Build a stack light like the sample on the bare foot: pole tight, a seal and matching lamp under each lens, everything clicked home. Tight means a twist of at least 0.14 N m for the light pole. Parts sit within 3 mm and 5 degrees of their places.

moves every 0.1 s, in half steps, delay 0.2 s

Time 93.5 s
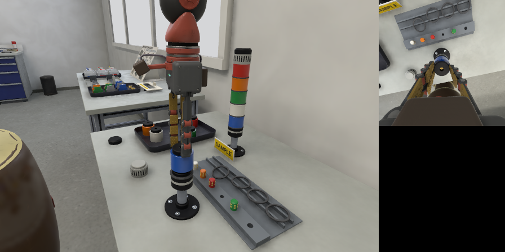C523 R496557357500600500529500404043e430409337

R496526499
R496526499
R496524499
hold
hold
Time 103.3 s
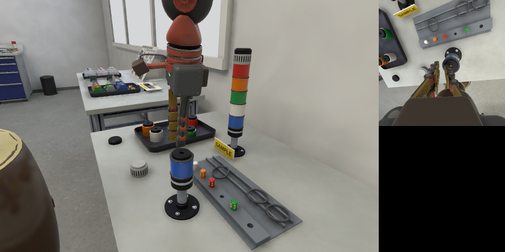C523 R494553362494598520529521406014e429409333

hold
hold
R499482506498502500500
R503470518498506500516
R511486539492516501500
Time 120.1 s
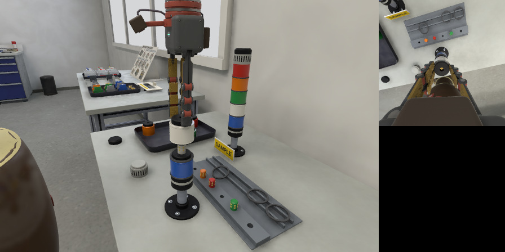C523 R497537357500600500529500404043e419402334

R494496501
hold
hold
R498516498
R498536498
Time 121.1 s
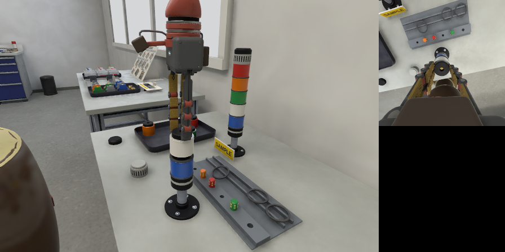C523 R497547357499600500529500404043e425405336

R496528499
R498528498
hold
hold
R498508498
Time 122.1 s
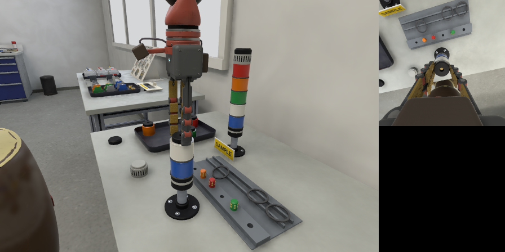C523 R496549357500600500529500404043e425406336

R498492498500500500509
hold
hold
hold
hold
R498496500
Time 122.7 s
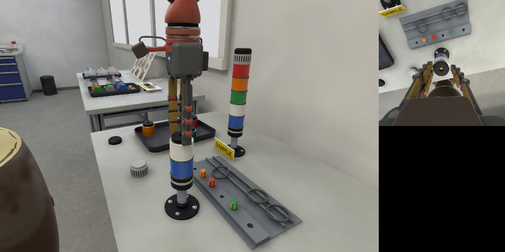C523 R496548357500600500529500404052e425406336

R500476502
R507456503500500500462
R539458511
R573482519
R596518523
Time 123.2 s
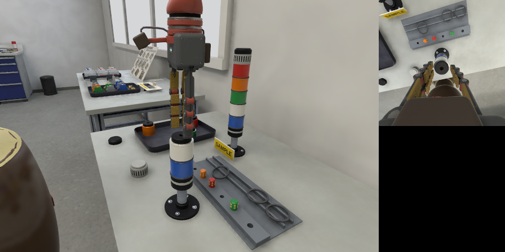C523 R498543357500600500530500404045e423405335

R596548523
R587568521
R578574518
R574578517
R572580518
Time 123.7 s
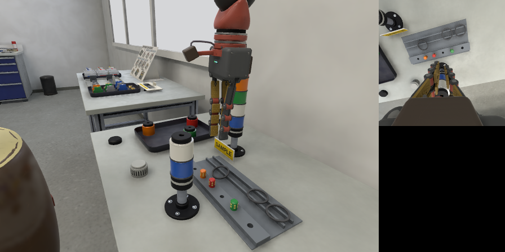C523 R523554364498600500529500404014e446418342

R570586518
R566588517
R557588514
R547582512
R530570507
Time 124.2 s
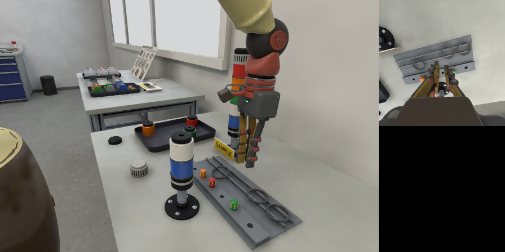C523 R540576368498600500529500404014e465437347

R513554504
R500530500
hold
hold
hold
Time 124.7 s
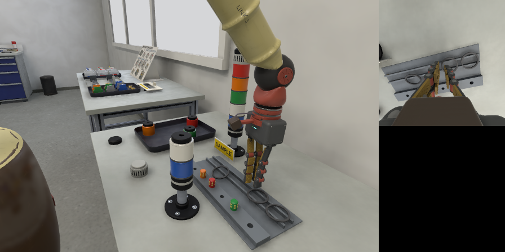C523 R545588369499600500529500404014e472447348

hold
R498510500
R496522501
R494530499
R498526498
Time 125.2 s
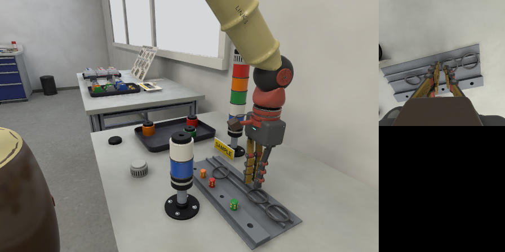C523 R545589369499600500529500404014e472447348

R498514498
R498504500
R498504500500500498486
hold
hold
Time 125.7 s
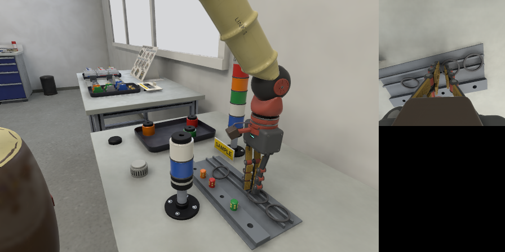C523 R544593369500600500529500404014e473450349

hold
hold
hold
hold
hold
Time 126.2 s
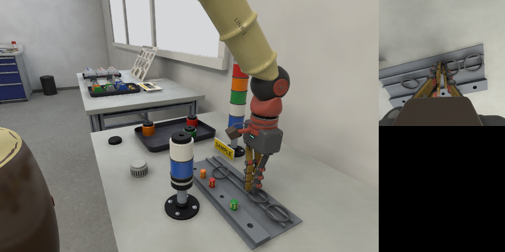C523 R544594369500600500529500404005e473450349

hold
hold
R496490499
R496470499
R492438499
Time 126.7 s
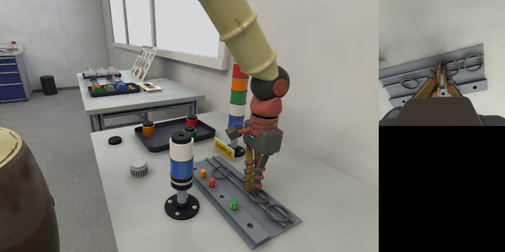C523 R544594369500600500529500404005e473450349

R483410497502500502500
R469398495504500501500
R456398494507500503500
R444402492507500505500
R437404491507500505500
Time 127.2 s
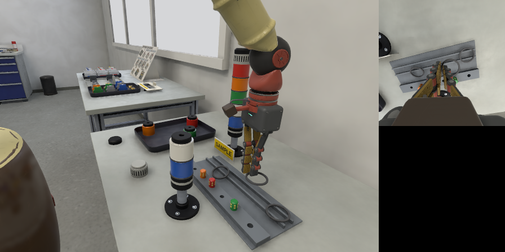C523 R540577369500600502530502404005e466439347

R432408492507500505500
R430410492507500505500
R425414491507500505500
R423416489507500505500
R417420489509500504500
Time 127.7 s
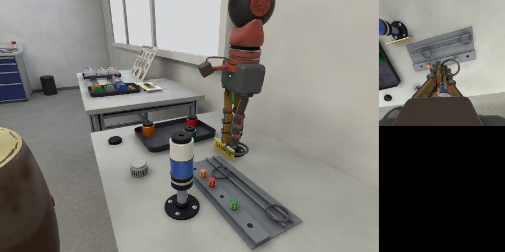C523 R523552366498600509529509405005e446417340

R414426487511500504500
R408444486511500506500
R402466487511500506500
R417496491509500506500
R448520493
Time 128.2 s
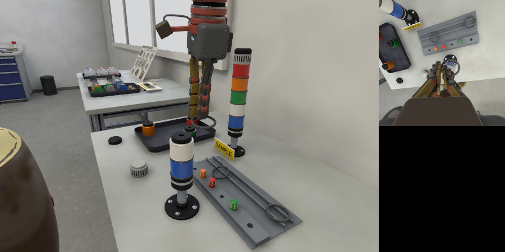C523 R504538363496599516529517406005e428406334

R477528496
R494518499
R498504498
hold
hold
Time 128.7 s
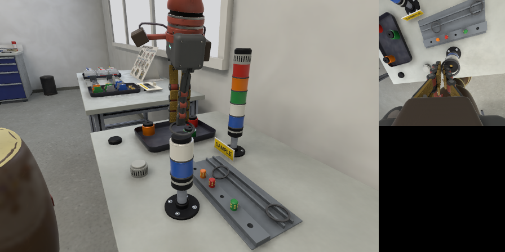C523 R495542362493598520528521406005e423405332

hold
hold
R498508498
R495516497
R496518499
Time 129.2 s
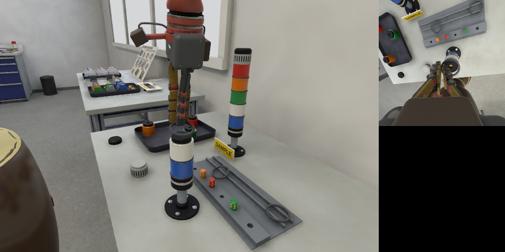C523 R495542362494598520528521406005e423405332

R496512503502500500510
R496506503500500500508
R496500501
R496496501500500498500
hold
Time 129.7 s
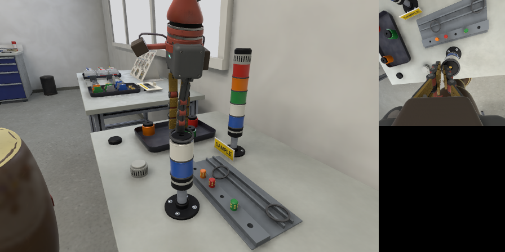C523 R494546362493598520528521406008e425406333

hold
R498496498
R498486498
R498476498
R498468500
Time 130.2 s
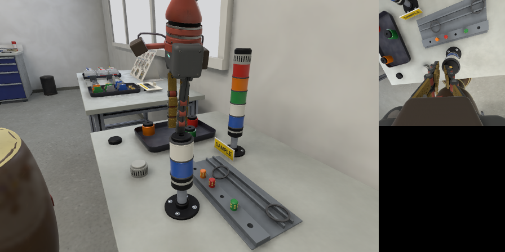C523 R494545362494598520529521406014e424406333

R498472500
R498480500
hold
hold
hold
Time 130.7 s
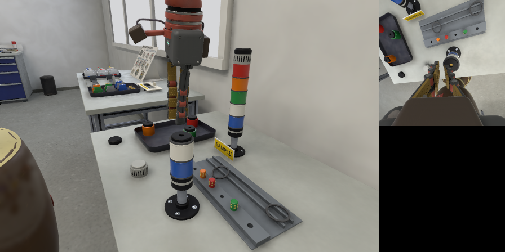C523 R494540362494598520529521406014e422404332

R507480503500498500500
R519468507498496498516
R547484514495490495500
R570518518491482494500
R590542512489478494500
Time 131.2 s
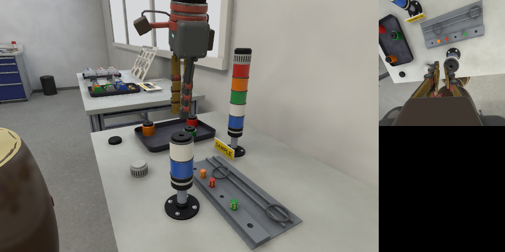C523 R499537363495598518532519407014e423404333

R593548499486476492500
R583548475486474492500
R569546455486472490500
R551550446486476490500
R536558453488480492500
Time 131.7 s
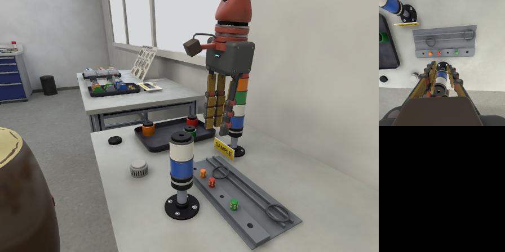C523 R519547363496600507550508414030e440413338

R522564466493488495500
R514568475
R509570482
R506570487
R501572492
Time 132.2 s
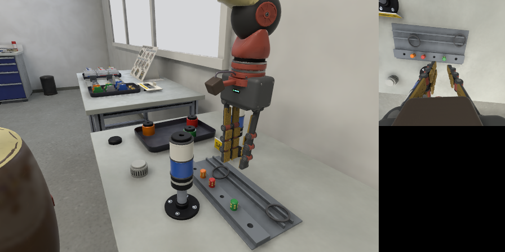C523 R527563353499600501560501420030e451422338

R499570494
R497562496
R497548496
R498526498
hold
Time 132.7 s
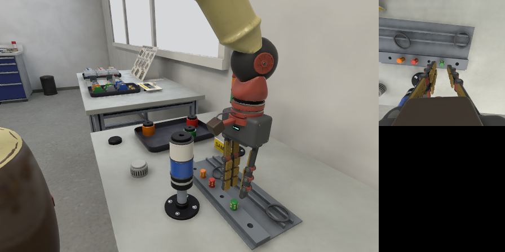C523 R528582352499600500559501420030e461434338

R498496500
hold
hold
hold
R498510500
R496526501
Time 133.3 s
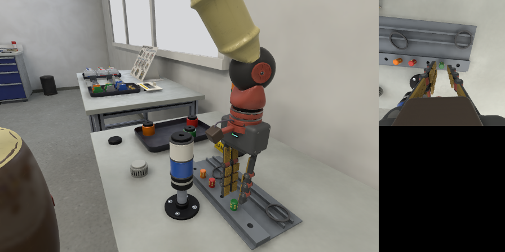C523 R528584352500600500559501420030e462434339

R494534501
R496530501
R498514500
hold
R498496500
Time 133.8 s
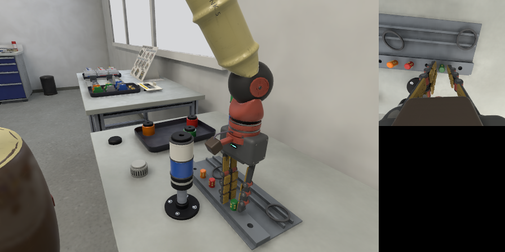C523 R528591352499600500559501420030e465439339

R498498498498500500470
R498498500
R498496500
hold
hold
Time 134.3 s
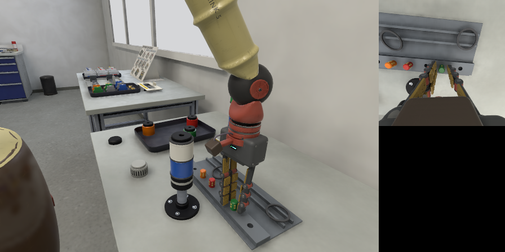C523 R528591352499600499559500420030e465439340

hold
hold
hold
hold
hold
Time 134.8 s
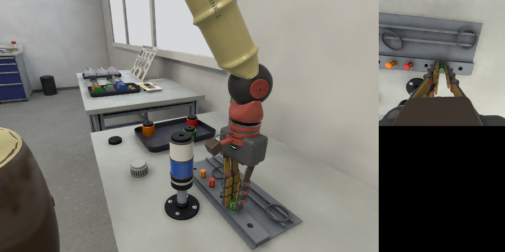C523 R528591352499600500559500420016e465439340

R498492498
R498472498
R498446500
R496412501
R494390499
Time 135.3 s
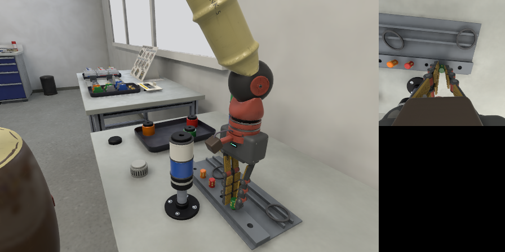C523 R528588352499600500559500420015e464438339

R491378496
R486378492
R477382488
R469386483500502500500
R451406476500514502500
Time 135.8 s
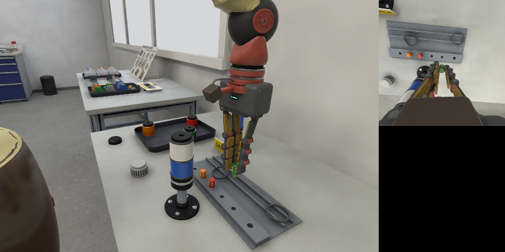C523 R526561351500600500560500420015e452423337

R437428475500526502500
R417442489500532502500
R406446511498532502500
R405448539498530502500
R417456558498526502500
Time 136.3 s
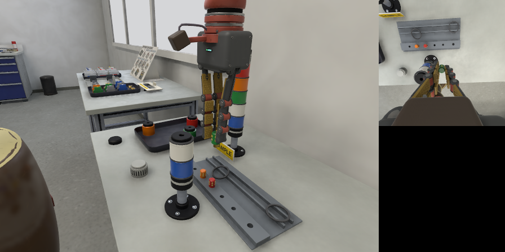C523 R509541348501600500543500410015e428406332

R442486551500518502500
R465516531500510502500
R486524511
R494510503
hold
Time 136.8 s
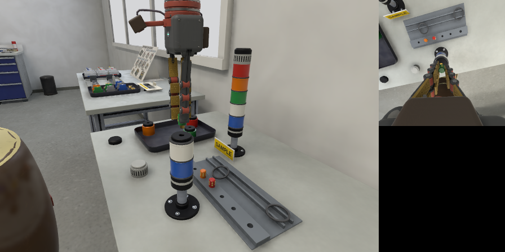C523 R496538357500600499530499405015e419403334

hold
hold
hold
hold
hold
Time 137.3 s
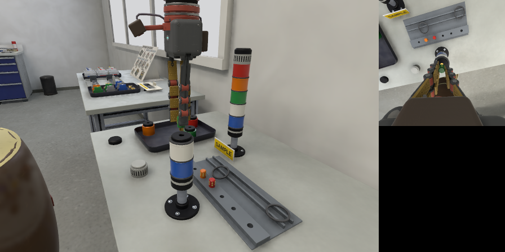C523 R496539357500600500530500405015e419403334

hold
R496508499
R498520498
R498528500
R500526500
R498524500
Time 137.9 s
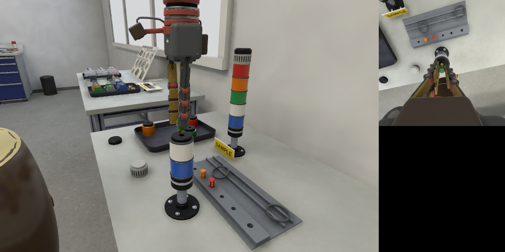C523 R496542357500600499530500405015e421404335

R496524499
R496526499
hold
hold
hold
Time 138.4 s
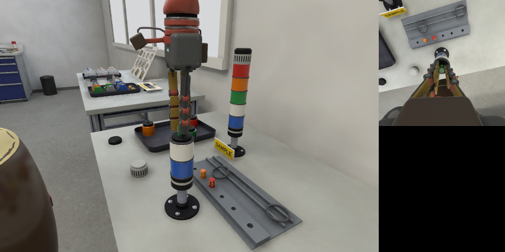C523 R496544357501600500530500404016e423405336

R496506499
R496494501
R496492501
hold
R498490498502500500500
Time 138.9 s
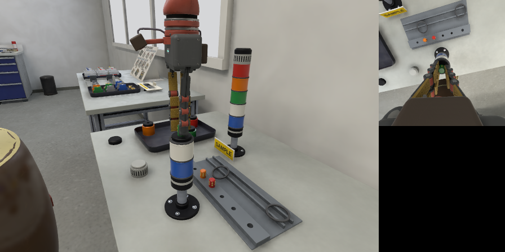C523 R496544357500600499529499404015e422405336

hold
hold
hold
R496492501500500500510
hold
hold
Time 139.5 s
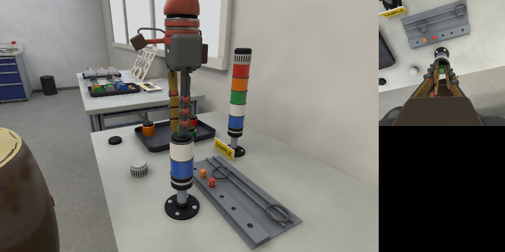C523 R496544357500600500529500404015e422405335

hold
hold
hold
hold
hold
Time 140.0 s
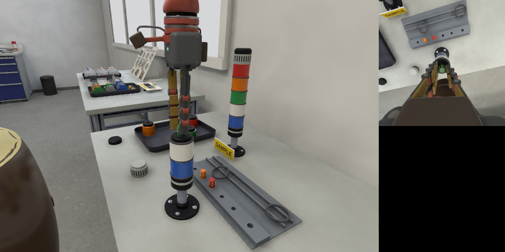C523 R496544357500600500529500404025e422405335

R498484500
R498460500
R500446522500500500535
R498452559
R501478593
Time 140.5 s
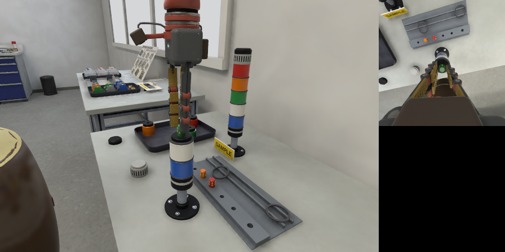C523 R496541357500600500529500404025e420404335

R504506611
R504528615
R502538613
R501540609
R501544609
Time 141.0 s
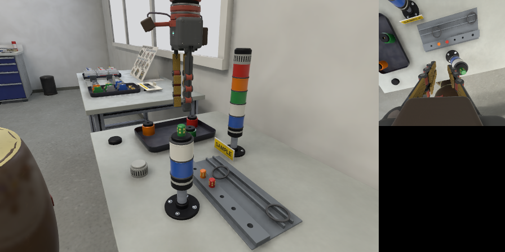C523 R497538379499600499529499404037e423405343

R501548609
R501550609
R503550607
R503552607
R503552607
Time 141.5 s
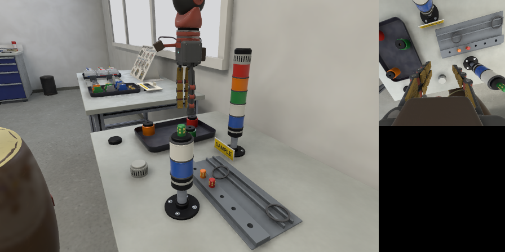C523 R498549407499600499529499404060e433415359

R503552607
R503552607
R503552607
R504552603
R505556595
